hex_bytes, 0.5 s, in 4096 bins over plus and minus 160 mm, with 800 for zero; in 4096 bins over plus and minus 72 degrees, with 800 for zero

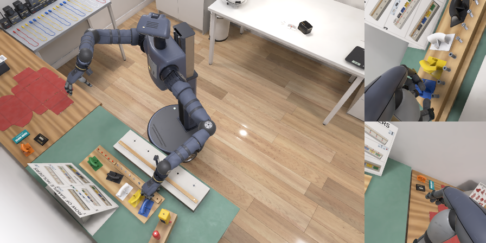R -614 1110 958, 0 100 0, -88 0 -47, 96, tips 15 -12 123, 21 106 124, 4 106 125, -13 107 122, -28 104 102. L -210 1387 441, 10 97 -22, 92 -1 39, 9, tips 17 -30 107, 18 -64 108, 6 -43 74, -10 -40 66, -21 -39 59. Base. Camera 1444, -3 84 55, 100 3 0

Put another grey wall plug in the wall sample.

8008008008008008000008008008008008008008008008008008008008008008008107F4842800800800EA4800800800800800800800800800800800800800800800800800800
